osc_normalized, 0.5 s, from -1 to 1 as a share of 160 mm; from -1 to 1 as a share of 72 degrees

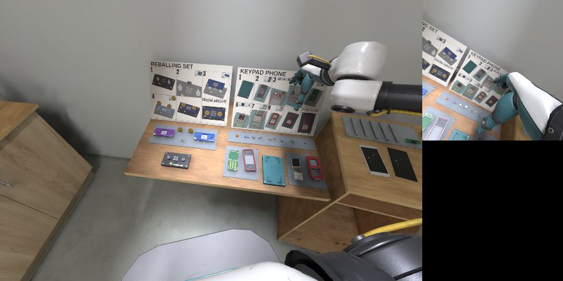R 488 -390 339, 19 11 -98, 93 -33 14, 96, tips 15 -12 123, 21 106 124, 4 106 125, -13 107 122, -28 104 102. Base. Camera 65 -21 700, 61 -12 -78, -20 -98 0

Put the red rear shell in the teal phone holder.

[-0.122, -0.287, -0.430, 0.075, 0.048, -0.113, -1.00, 0.000, 0.000, 0.000, 0.000, 0.000, 0.000, 0.000, 0.000, 0.000, 0.000, 0.000, 0.000, 0.000, 0.000, 0.000, 0.000, 0.000, 0.000]
